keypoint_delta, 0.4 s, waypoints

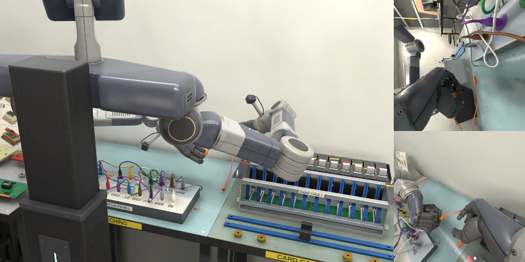R 113 631 1354, -68 71 -19, -13 13 98, 12, tips 15 28 124, 15 66 125, 7 44 74, -10 40 66, -21 39 59. L 28 689 1357, 70 65 28, -37 1 93, 0, tips 17 -38 106, 20 -51 108, 7 -44 65, -10 -42 58, -21 -40 53. Base. Camera 787, 0 39 92, 100 -1 0

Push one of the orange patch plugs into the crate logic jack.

R459545516483482502484482493t500500500i500500500m500500500r500500500l500500500 L494503504511490497509491496t500497498i500504498m500500500r500500500l500500500
